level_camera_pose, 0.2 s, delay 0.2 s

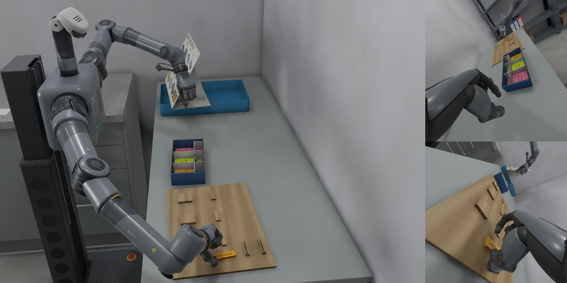R -16 879 942, 44 88 16, -7 -15 99, 21, tips 17 20 108, 26 72 109, 6 44 75, -13 40 67. L -138 737 1737, 4 100 -7, -46 8 88, 10, tips 17 -28 124, 25 -65 125, 6 -44 75, -13 -40 67. Base. Camera 909, -1 47 88, 100 3 0
R496720486544588516493485599021t500500500i500500500m500500500r500500500 L466684684504600493454508588010t500500500i500500500m500500500r500500500 B500500500

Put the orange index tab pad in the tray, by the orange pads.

R496724486544588516493485599021r500500499 L466684684504600493454509588010m500500501r500499500
